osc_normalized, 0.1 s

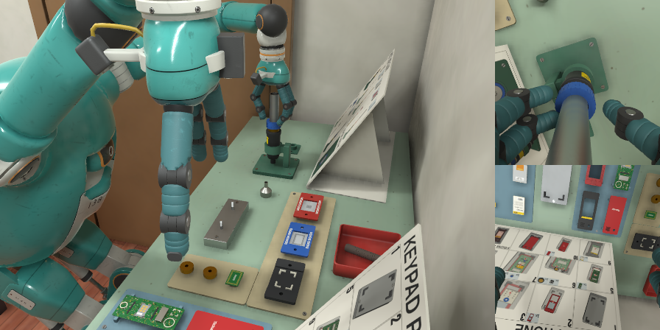R 488 -490 358, 0 0 -100, 0 100 0, 126, tips 0 -75 146, 12 74 147, -12 74 147. L 538 173 151, 2 -2 -100, -84 54 -3, 40, tips 0 32 145, 12 -29 146, -12 -22 143. Base. Camera 563 -793 552, -8 87 -49, 100 9 -1

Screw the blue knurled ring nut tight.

[0.000, 0.000, 0.000, 0.000, 0.000, 0.000, -1.00, 0.000, 0.000, 0.000, 0.000, 0.000, 0.000, 0.000, 0.000, 0.000, 0.000, 0.000, 0.000, 0.001, 0.000, 0.330, 0.05, 0.000, 0.000, 0.000, 0.000, 0.000, 0.000, 0.000, 0.027, 0.001, 0.000, 0.000, 0.000]
